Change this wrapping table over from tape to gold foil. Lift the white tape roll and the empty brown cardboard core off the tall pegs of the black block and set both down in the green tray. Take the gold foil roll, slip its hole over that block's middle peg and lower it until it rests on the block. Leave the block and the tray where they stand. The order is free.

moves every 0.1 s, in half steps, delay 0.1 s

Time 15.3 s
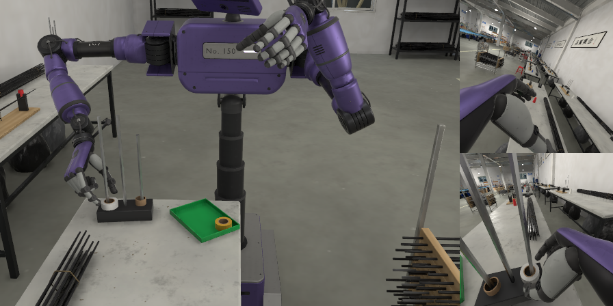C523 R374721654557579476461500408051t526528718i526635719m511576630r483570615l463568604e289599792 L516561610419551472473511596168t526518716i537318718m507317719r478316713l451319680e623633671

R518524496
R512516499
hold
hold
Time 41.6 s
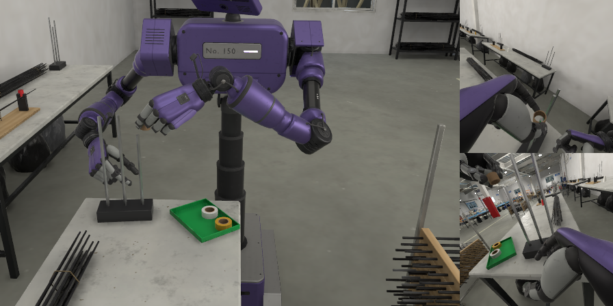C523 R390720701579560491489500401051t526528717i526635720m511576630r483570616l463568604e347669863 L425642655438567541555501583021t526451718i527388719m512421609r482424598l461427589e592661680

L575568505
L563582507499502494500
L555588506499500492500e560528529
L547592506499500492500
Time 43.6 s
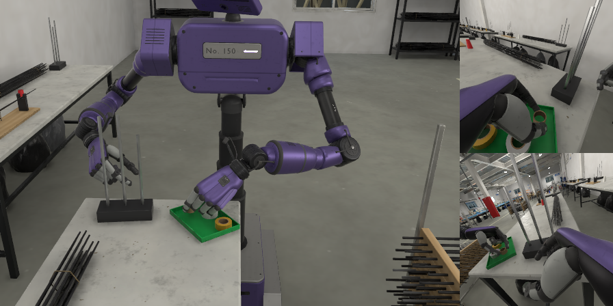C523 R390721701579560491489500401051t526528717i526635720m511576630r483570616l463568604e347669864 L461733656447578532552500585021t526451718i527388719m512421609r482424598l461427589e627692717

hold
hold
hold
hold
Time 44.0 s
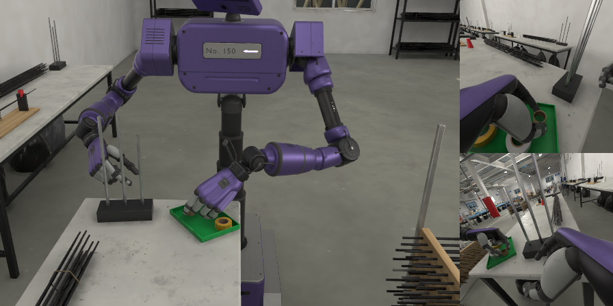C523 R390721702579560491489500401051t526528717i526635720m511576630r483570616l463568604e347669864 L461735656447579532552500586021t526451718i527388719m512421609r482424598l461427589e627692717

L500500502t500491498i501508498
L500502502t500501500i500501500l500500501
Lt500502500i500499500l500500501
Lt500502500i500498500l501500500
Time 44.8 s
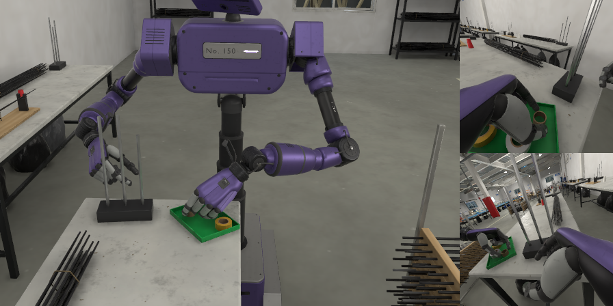C523 R390721701579560491489500401051t526528717i526635720m511576630r483570616l463568604e347669863 L461735656447579532552500586029t526457718i527380720m512423613r482427603l462429592e627692717

Lm499500514r500505507l501502509
Lm499499508r500503506
L500496504t500499500m499498506r500503506l501501507
L502478502m500500504r500500504
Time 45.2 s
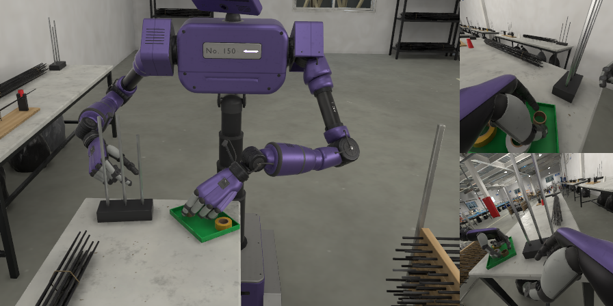C523 R390721701579560491489500401051t526528717i526635720m511576630r483570616l463568604e347669863 L461735656447579532552500586029t526457718i527380720m511424626r483431612l462431602e627692717

L506458499t500503500i499497500m500499504r500499503l501500502
L520442496502496498500t500512500i499488500m500500502r500499502l501500501
L537440494503492494500t500514500i499486500r500499502
L561458489507488489500
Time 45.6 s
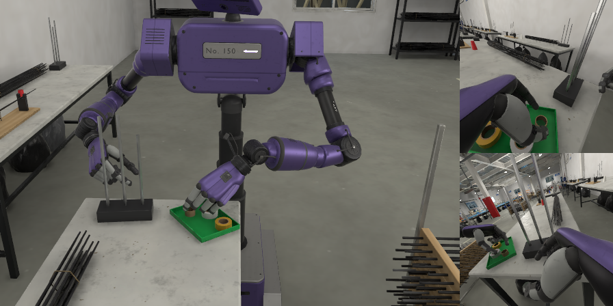C523 R390721701579560491489500401051t526528717i526635720m511576630r483570616l463568604e347669863 L466724655447579530548499588044t526467718i526369720m511424630r483430615l463431604e630690716

L579480485510484487500e537474486
L588494481512482486500e541474489
L588496481512482484500e537474490
L586494482512482484500e533472486
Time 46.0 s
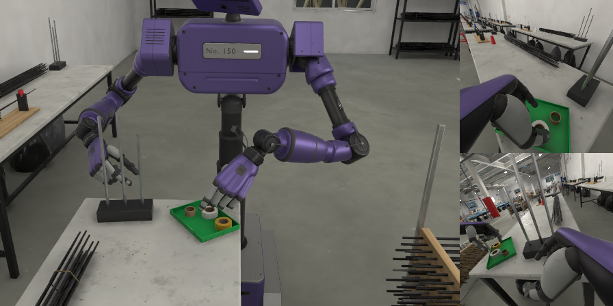C523 R390721701579560491489500401051t526528717i526635720m511576630r483570616l463568604e347670863 L484721650449582527533489594050t526471718i526365720m511424630r483430615l463431604e640686717

L580494482510484485500
L567496484509488487500
L545498491507492489500
L524500497
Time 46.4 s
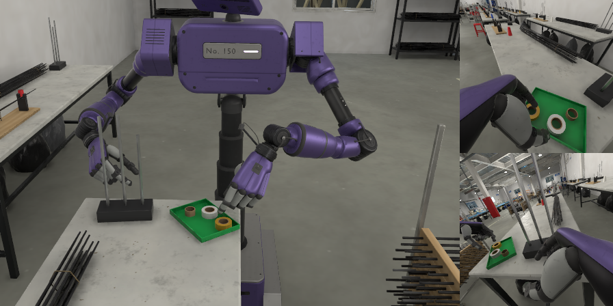C523 R390721701579560491489500401051t526528717i526635720m511576630r483570616l463568604e347670863 L498721647452584526520481596050t526471718i526365720m511424630r483430615l463431604e646683717

hold
hold
hold
L500498502500500498500
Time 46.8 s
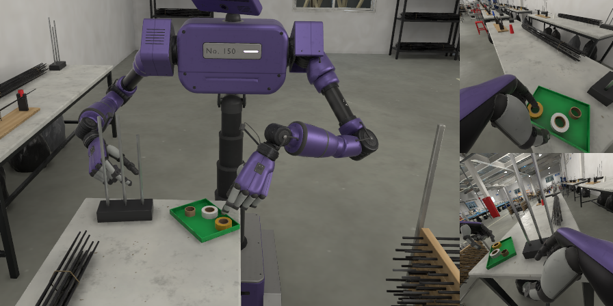C523 R390721701579560491489500401051t526528717i526635720m511576630r483570616l463568604e347670864 L499721646454584527521480596050t526471718i526365720m511424630r483430615l463431604e647682717

hold
hold
hold
hold
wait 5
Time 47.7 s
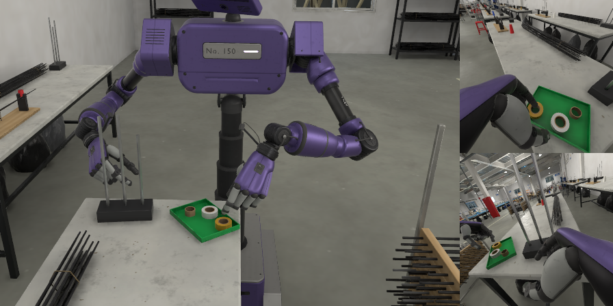C523 R390721701579560491489500401051t526528717i526635720m511576630r483570616l463568604e347670864 L499721646454585527520480596050t526471718i526365720m511424630r483430615l463431604e646682716

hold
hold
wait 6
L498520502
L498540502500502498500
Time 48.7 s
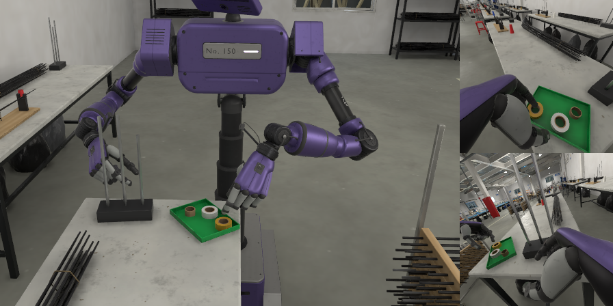C523 R390721701579560491489500401051t526528717i526635720m511576630r483570616l463568604e347669864 L499722646454585527520481596050t526471718i526365720m511424630r483430615l463431604e646682717

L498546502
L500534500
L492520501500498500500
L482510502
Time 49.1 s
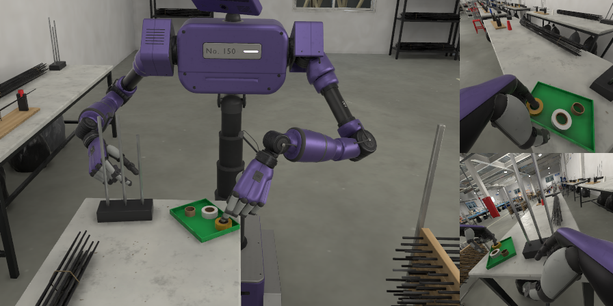C523 R390721701579560491489500401051t526528717i526635720m511576630r483570616l463568604e347670864 L499730646455585528521479595050t526471718i526365720m511424630r483430615l463431604e645685718

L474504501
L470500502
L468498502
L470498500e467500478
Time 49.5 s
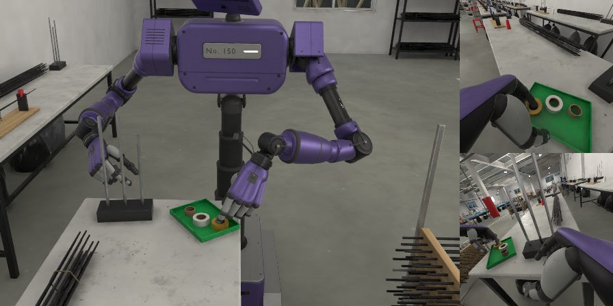C523 R390721701579560491489500401051t526528717i526635720m511576630r483570616l463568604e347670864 L493731646455585528521479596050t526471718i526365720m511424630r483430615l463431604e639687717

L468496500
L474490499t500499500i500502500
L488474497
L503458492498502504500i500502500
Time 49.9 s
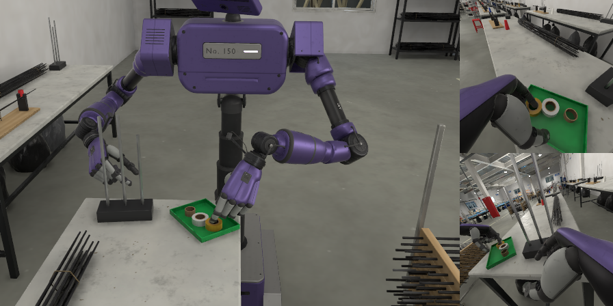C523 R390721701579560491489500401051t526528717i526635720m511576630r483570616l463568604e347670864 L487729645455585528521479596049t526470718i526366720m511424630r483430615l463431604e635686714

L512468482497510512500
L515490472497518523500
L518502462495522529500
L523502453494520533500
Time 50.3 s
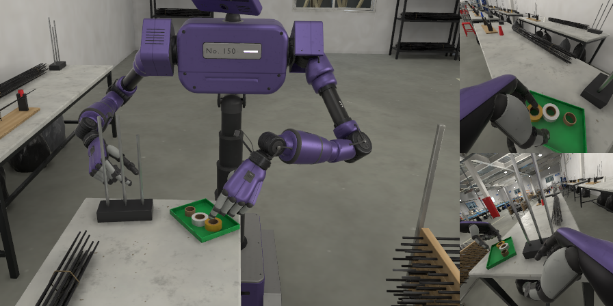C523 R390721701579560491489500401051t526528717i526635720m511576630r483570616l463568604e347670864 L489725640449580532535485592049t526470718i526366720m511424630r483430615l463431604e641683714

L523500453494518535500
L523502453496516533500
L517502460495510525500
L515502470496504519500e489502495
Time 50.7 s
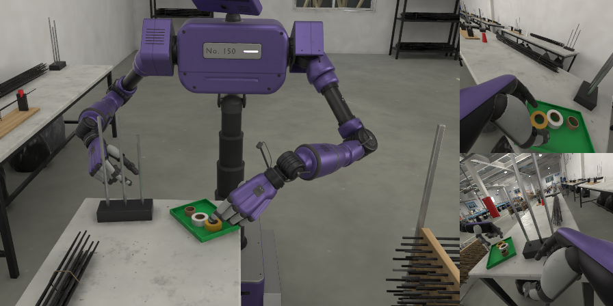C523 R390721701579560491489500401051t526528717i526635720m511576630r483570616l463568604e347669864 L492725631439568540552496585049t526470718i526366720m511424630r483430615l463431604e645681714

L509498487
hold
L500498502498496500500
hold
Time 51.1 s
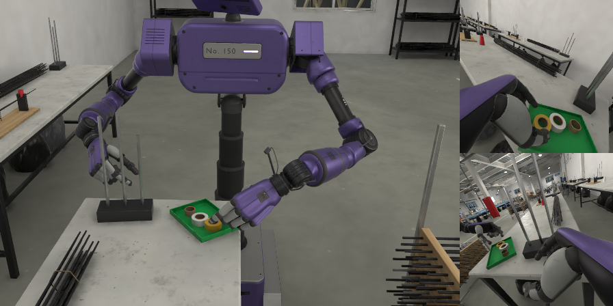C523 R390721701579560491489500401051t526528717i526635720m511576630r483570616l463568604e347669864 L493725629436566540552500585048t526470718i526366720m511424630r483430615l463431604e645681715

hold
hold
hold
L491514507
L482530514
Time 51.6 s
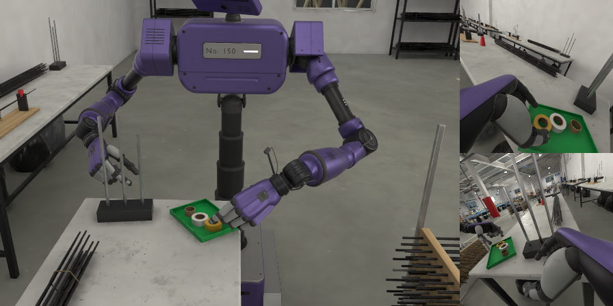C523 R390721701579560491489500401051t526528717i526635720m511576630r483570616l463568604e347669863 L492725629436566539552500586048t526470718i526366720m511424630r483430615l463431604e645682715

L480540517
L485536512
L495532507
L498528502
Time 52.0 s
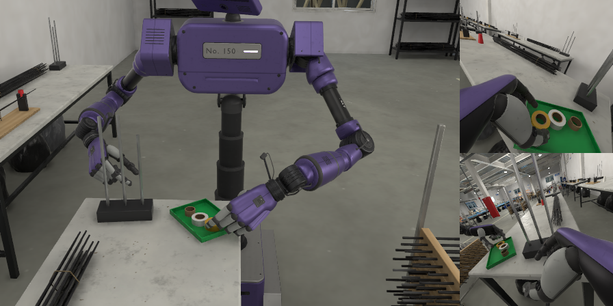C523 R390721701579560491489500401051t526528717i526635720m511576630r483570616l463568604e347669864 L489733631436566540552500585048t526470718i526366720m511424630r483430615l463431604e642685717

L500516502
L500504502500498500500
L500498502
hold
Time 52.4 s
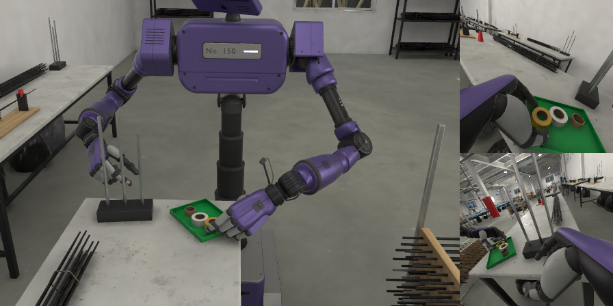C523 R390721701579560491489500401051t526528717i526635720m511576630r483570616l463568604e347669864 L489736631435565539552500586048t526470718i526366720m511424630r483430615l463431604e641686718

Lt500495500i500506500
Lt500487500i500514500
Li500514500
Lt500488500i500508500
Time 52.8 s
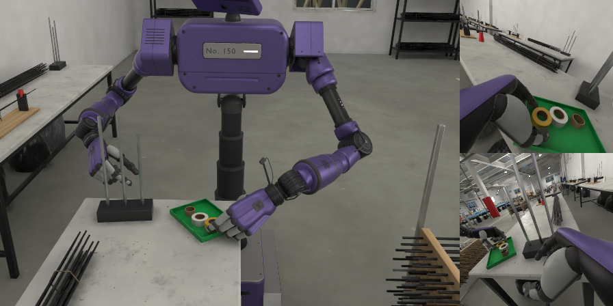C523 R390721701579560491489500401051t526528717i526635720m511576630r483570616l463568604e347669864 L489736631435566539551500586036t526462718i526375720m511424630r483430615l463431604e641686718

Lt501498499i501506498
Lt501492498i502512497m500500496r500499496l500500496
Lt501487497i502518496m500501494r500500495l501500495
Lt501483497r500500495l501499495
